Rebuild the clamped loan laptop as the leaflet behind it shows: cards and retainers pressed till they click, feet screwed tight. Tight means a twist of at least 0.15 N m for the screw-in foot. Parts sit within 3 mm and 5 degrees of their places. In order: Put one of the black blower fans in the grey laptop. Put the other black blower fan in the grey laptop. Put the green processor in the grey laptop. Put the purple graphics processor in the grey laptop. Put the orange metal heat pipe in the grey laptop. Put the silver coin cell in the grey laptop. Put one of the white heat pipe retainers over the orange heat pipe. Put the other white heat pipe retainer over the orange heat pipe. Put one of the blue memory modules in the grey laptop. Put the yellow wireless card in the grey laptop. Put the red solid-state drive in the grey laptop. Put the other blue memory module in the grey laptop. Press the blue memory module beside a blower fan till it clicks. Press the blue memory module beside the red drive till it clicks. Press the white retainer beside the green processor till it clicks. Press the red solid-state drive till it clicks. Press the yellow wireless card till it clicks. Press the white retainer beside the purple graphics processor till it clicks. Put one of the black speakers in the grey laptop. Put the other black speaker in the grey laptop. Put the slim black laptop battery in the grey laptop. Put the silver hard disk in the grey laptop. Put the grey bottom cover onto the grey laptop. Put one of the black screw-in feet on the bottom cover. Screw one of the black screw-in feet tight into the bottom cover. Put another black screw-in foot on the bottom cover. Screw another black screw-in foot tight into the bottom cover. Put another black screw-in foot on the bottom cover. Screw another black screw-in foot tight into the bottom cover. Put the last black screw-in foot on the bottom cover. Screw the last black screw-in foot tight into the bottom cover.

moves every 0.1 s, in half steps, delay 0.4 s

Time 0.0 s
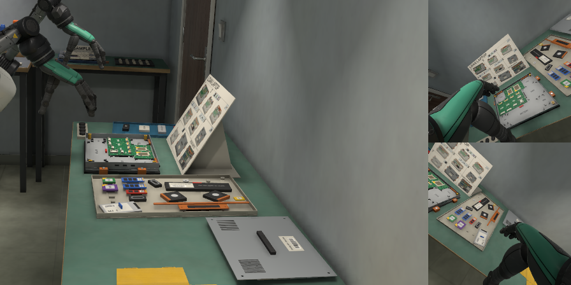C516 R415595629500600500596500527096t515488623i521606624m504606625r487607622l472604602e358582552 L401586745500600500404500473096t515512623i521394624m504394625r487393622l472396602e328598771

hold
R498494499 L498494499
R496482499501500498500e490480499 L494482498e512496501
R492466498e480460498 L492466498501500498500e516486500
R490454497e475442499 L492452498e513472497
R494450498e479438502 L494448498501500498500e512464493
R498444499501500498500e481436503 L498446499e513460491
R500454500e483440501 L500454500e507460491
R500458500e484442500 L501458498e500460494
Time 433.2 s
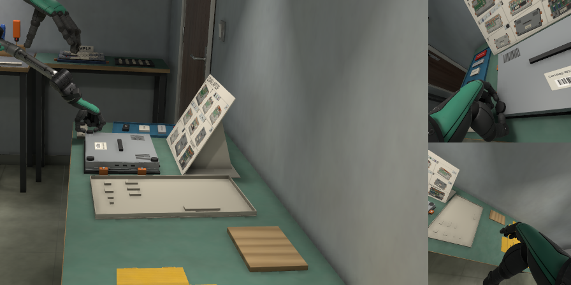C516 R407554624501600500600499493096t515488623i521606624m504606625r487607622l472604602e315527576 L400655790500600499422499437016t517475607i517431608m507457574r490460566l479461560e306579806

L497500495499420504500t501490500
L499500498499450502500t500492500i500505500
Lt500503499i499500500
L498502501499508502500t501500498i500504498m500500499r500500499l500500499
L498502501499532502500t502495496i502508496m500500497r500500497l500500497
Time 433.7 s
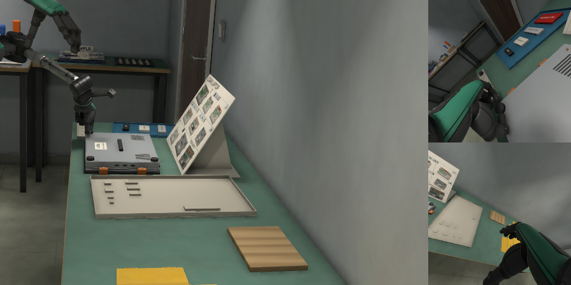C516 R407554624501600500600499493096t515488623i521606624m504606625r487607622l472604602e315528576 L400655790502600500505500400016t517475607i517432608m507457574r490460566l479461560e332586806

L499500502500558500500t501490496i502511495
L499500502500586500500i502509496m500500497r500500497l501500497
L501500504500604500500t500489496i502511496m500500497r500500497l501499497
L501500504500610500500i502511495m500500497e395478504
L501500502500612500500m500500497r500500497l500500498
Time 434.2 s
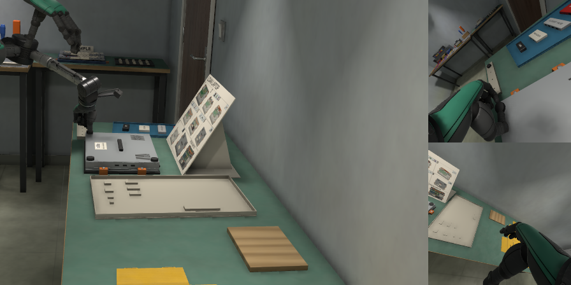C516 R407554624501600500600499493096t515488623i521606624m504606625r487607622l472604602e315528576 L400655790500600500529500404010t517472606i518436607m507457573r490460565l479461559e335587805

L501500502498610499500m500500497r500499497l500500498
L501502502498604499500
L501502502500596500500m500500497r500499498l500499498
L500502500500588500500
L500502500499576498500
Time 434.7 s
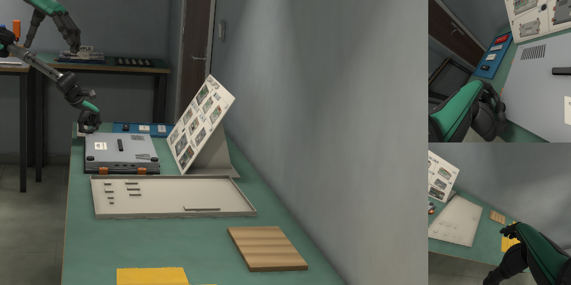C516 R406554624500600500600500494096t515488623i521606624m504606625r487607622l472604602e315528576 L400655790500600501438500421010t518471607i518437608m507457568r490460560l479460554e312581807

L501500502499566498500m500499499r499499499l500499499
L501500502498562499500
L501502502500562500500e509518505
L501502502500564500500m500499499r500498499e510542507
L502500501498568499500
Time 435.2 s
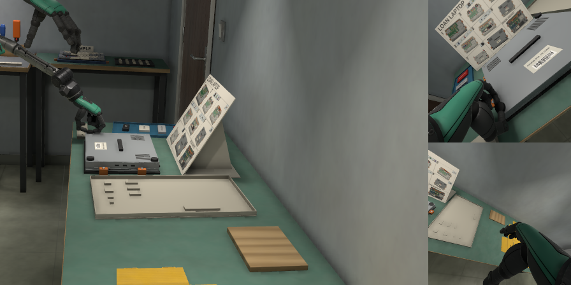C516 R407554624500600500600500493096t515488623i521606624m504606625r487607622l472604602e315528576 L401655790499600501400499495010t518471607i518436608m507457564r491459557l479459552e301573804

L502500501498576501500
L502500501498592501500
L502500499498604499500
L502500499498610499500
L502500499498612501500
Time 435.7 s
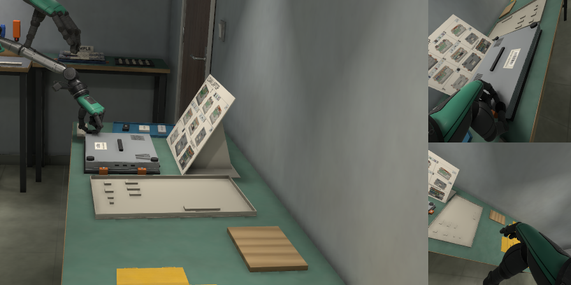C516 R407554624501600500600499493096t515488623i521606624m504606625r487607622l472604602e315528576 L401655790500600502415499552010t518471607i518436608m507455563r490457556l478459551e304577806

L501500498499612502500
L501500498499610502500
L501500498499610502500e586510483
L500500500499610502500
L498500499499612502500
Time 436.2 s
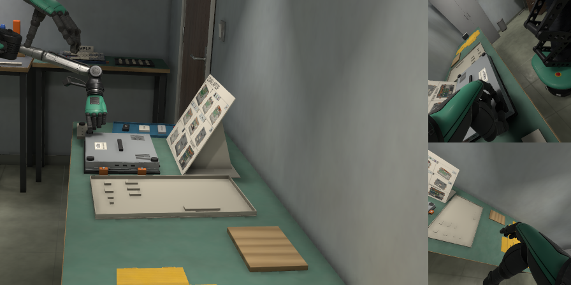C516 R407554624501600500600499493096t515488623i521606624m504606625r487607622l472604602e315528576 L401655790501600501491499600010t518471607i518436608m507455563r490457556l478459551e323584807

L498500499501604502500
L500500500501584502500
L500500500499558502500e519494493
L500500500500528500500
L500500500500508500500
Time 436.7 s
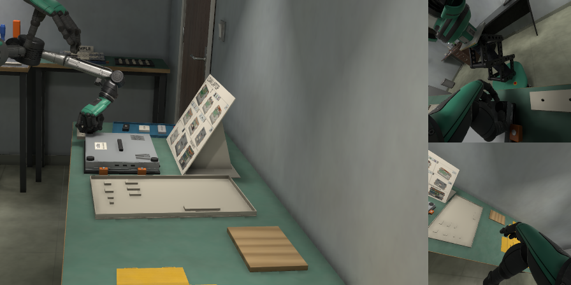C516 R406554624501600500600499493096t515488623i521606624m504606625r487607622l472604602e315527576 L401655789501600500580499560010t518471607i518436608m507455563r490457556l478459551e343587803

hold
hold
L500500500500498500500t500493497i501508497
L500500500500496500500t500498499i500502499
L500500500500494500500t500501500i500499500
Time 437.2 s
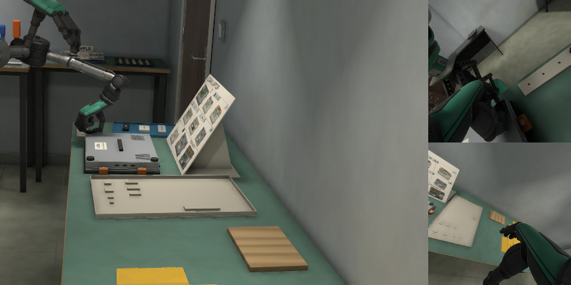C516 R407554624501600500600499494096t515488623i521606624m504606625r487607622l472604602e315528576 L400655789501600500598499519010t518471607i518436608m507455563r490457556l478459551e347587801

L500500500500488500500t500502500i500498500
L502500501500470500500t500503500i500498500
L502500501500446500500t500503500i500497500
L502500501500418500500i500497500
L502500501500394500500i500497500m500500501
L501498502498384499500i500499500m500501505r500500503l501502503
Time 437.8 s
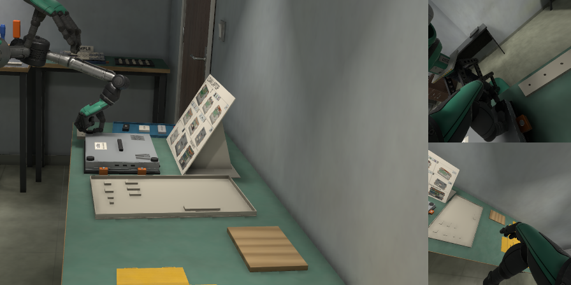C516 R407554624501600500600499493096t515488623i521606624m504606625r487607622l472604602e315528576 L401655789501600500597499524012t517472607i518435608m507455563r490457556l478459551e347587802

L501498504498382499500m500501506r500501504l500502505
L499498504500380500500m500500506r500502507l500501504
L499498502501380498500m500500506r500501504l500500502
L499498502501380498500m500501505r500500503l500500502e390486506
L497498503499382498500r500500502
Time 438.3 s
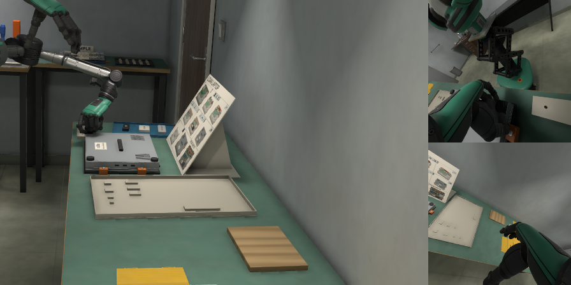C516 R407554624500600500600500494096t515488623i521606624m504606625r487607622l472604602e315528576 L401655789500600501552499585017t517475607i518431608m507455564r490457557l478459551e338587805

L498498501499392498500m500500502r500500502
L498500501501404498500l501500502
L498500499501414498500r500501501
L498498499501424498500r500501501e465472490
L498498499501434498500r500501501l500500501
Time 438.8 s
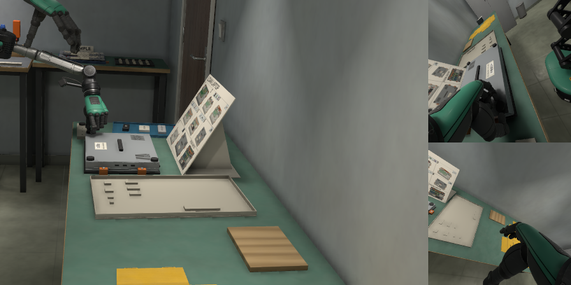C516 R407554624500600500600500494096t515488623i521606624m504606625r487607622l472604602e315528576 L401655790499600501457498590016t517475607i518431608m507456573r490458563l478460556e313583807

L499498498501438498500
L499500498498436499500e490500497
L499500498498432499500
L499498502500430500500
L499498502502424501500
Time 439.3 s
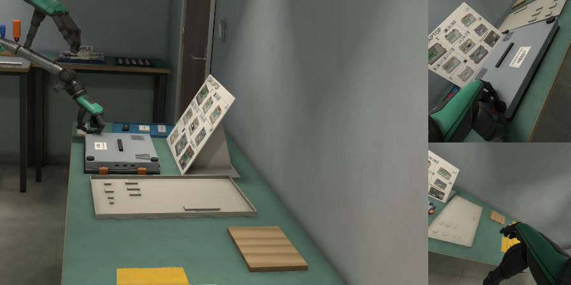C516 R407554624501600500600500493096t515488623i521606624m504606625r487607622l472604602e315528576 L401655791499600501405499530016t517475607i518431608m507456574r490459565l479461559e301575805

L500500500502408501500
L498500499500392500500
L498500499500384500500
L501500498502382501500
L501500498501380502500
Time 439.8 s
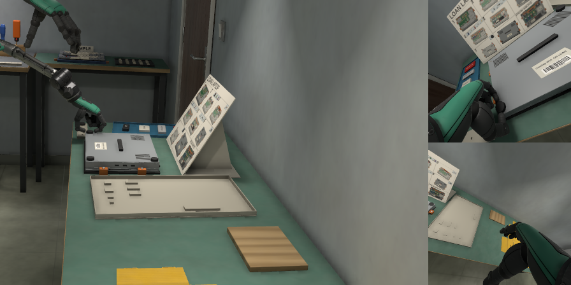C516 R406554624501600500600499493096t515488623i521606624m504606625r487607622l472604602e315527576 L400655790499600500407499463016t517475607i518431608m507456574r490460566l478461559e301577805

L499500498501384502500t500497500i500504500
L499500496501406504500t500495500i500506500
L499500496499434504500
L499500498499468502500t500502500i501506500
L498500499499496502500t500500499i500503499
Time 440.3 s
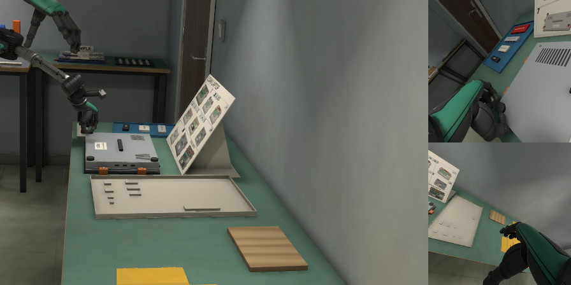C516 R407554624501600500600499493096t515488623i521606624m504606625r487607622l472604602e315527576 L400655790502600500485500401016t517475607i518431608m507456574r490460566l478461559e325584807

L498500499499524502500t501495497i501506496m500500498r500500498l500500498
L498500499500550500500t501490496i501509495m500500497r500500497
L499500502500582500500t501490496i502509495m500500497l501499497
L499500504500604500500t500489496i502512495m500500497r500500497e407484511
L501500504500614500500m500500497r500500497l501499498
